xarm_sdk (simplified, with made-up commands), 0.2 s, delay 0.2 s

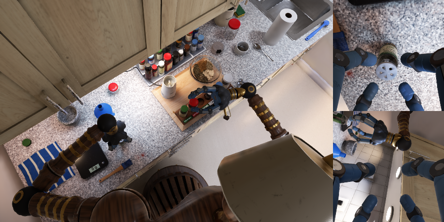R 477 -139 330, 0 100 0, 41 0 91, 67, tips 0 -43 179, 43 0 179, 0 43 179, -43 0 179. L 450 275 129, 0 0 -100, 55 84 0, 61, tips 0 41 179, 40 0 179, 0 -40 179, -40 0 179. Base. Camera 131 127 1333, 32 -12 -94, -25 -97 3
right.set_servo_cartesian([476.7, -139.2, 330.1, 90.1, -24.4, 179.7])
right.set_gripper_position(292)
right.move_thumb(0.0, -43.3, 178.7)
right.move_index(43.3, -0.1, 179.0)
right.move_middle(0.2, 43.4, 179.1)
right.move_ring(-43.4, 0.2, 178.8)
left.set_servo_cartesian([449.7, 274.8, 129.4, -179.9, 0.2, 146.6])
left.set_gripper_position(267)
left.move_thumb(0.0, 41.2, 179.1)
left.move_index(40.3, 0.1, 179.1)
left.move_middle(-0.1, -39.9, 179.0)
left.move_ring(-39.6, 0.4, 179.2)
base.move(0.0, 0.0, 0.0)

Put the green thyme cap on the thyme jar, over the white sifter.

right.set_servo_cartesian([476.9, -139.1, 330.0, 90.1, -24.4, 179.7])
right.move_index(43.4, -0.1, 179.0)
right.move_middle(0.2, 43.5, 179.0)
right.move_ring(-43.5, 0.2, 178.7)
left.set_servo_cartesian([449.9, 274.6, 139.1, -179.9, 0.2, 146.6])
left.set_gripper_position(265)
left.move_thumb(0.0, 40.9, 179.1)
left.move_index(39.7, 0.1, 178.9)
left.move_middle(0.0, -39.9, 178.9)
left.move_ring(-39.4, 0.4, 178.8)
base.move(0.0, 0.2, 0.0)
